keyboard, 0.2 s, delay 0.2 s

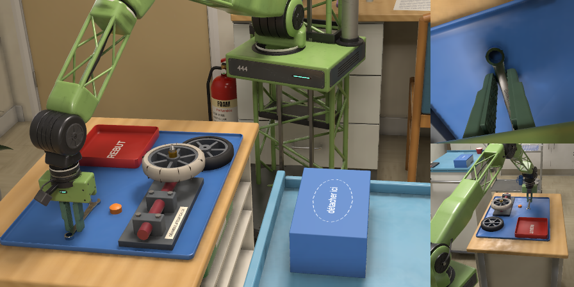R -365 857 1352, 0 100 -1, -97 0 23, 16. Base. Camera 1600, -3 44 90, 100 6 0

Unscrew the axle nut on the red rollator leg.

> r7 z11
